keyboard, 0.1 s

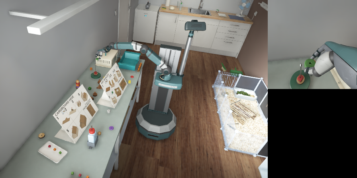R -335 1063 1952, -37 86 -35, -69 0 73, 20, tips 15 22 124, 15 70 125, 7 45 63. Base. Camera 2074, 5 60 80, 100 -8 0

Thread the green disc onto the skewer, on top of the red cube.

> a4 f1 s4 x15
